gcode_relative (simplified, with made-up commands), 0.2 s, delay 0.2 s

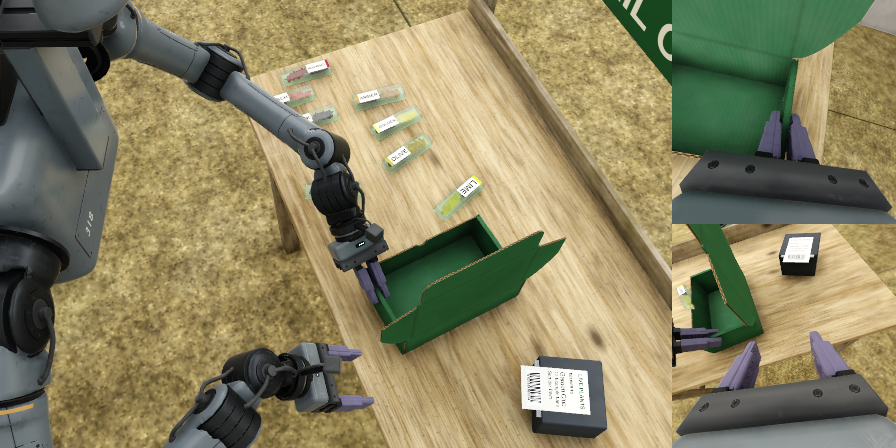R 465 -216 161, 72 17 -67, 24 -97 0, 70. L 506 -25 65, 38 -66 -65, -87 -49 0, 14. Base. Camera 454 -551 1289, -2 48 -88, 100 0 -2

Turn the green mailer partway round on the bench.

T2 G91 G1 X3.2 Y-17.1 Z0.5 A0.1 B0.2 C7.9 S12.4
